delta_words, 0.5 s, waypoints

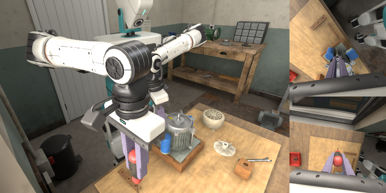R -28 337 255, 0 100 0, -71 0 71, 28. L 62 410 517, 19 98 7, -27 -1 96, 10. Base. Camera 597, -1 49 87, 100 2 0

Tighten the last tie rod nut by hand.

R up 1 close 28 L right 0 tipaway 11 cw 56 tipleft 4 close 1 B500500500
